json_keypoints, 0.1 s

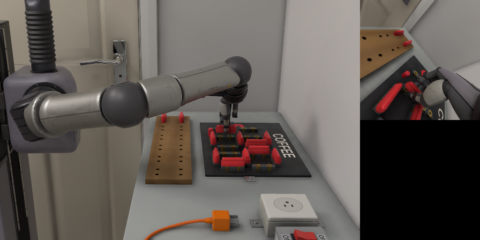R 524 -52 30, 0 3 -100, 8 100 3, 9, tips 12 27 104, 20 49 105, 5 49 105, -9 36 47. Base. Camera 364 -1133 426, 3 94 -33, 100 -3 0
{"arm": {"points": [523.8, -55.4, 150.3, 522.7, -66.5, 29.9, 525.1, -37.8, 30.7], "thumb": [12.1, 27.4, 103.9], "index": [19.6, 48.7, 104.9], "middle": [5.5, 48.8, 104.9], "ring": [-8.9, 36.0, 47.1]}, "base": [0.0, 0.0, 0.000]}

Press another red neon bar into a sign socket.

{"arm": {"points": [524.3, -54.0, 139.0, 523.9, -60.7, 18.8, 524.6, -40.7, 19.3], "thumb": [13.0, 44.7, 97.8], "index": [18.6, 40.6, 101.7], "middle": [4.6, 40.3, 101.0], "ring": [-8.9, 36.1, 47.2]}, "base": [-0.2, 0.1, 0.000]}
